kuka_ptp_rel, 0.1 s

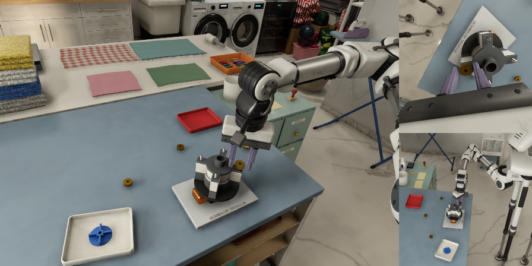R joints 44 106 -81 132 -72 86 -53, 552 143 144, 0 0 -100, 62 78 0, 33. Torso joints 678. Base. Camera 189 476 582, 70 -40 -60, -45 -89 7

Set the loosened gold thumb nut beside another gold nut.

PTP_REL {A1 -0.12, A2 -0.27, A3 -0.07, A4 -0.05, A5 -0.30, A6 0.20, A7 12.60}
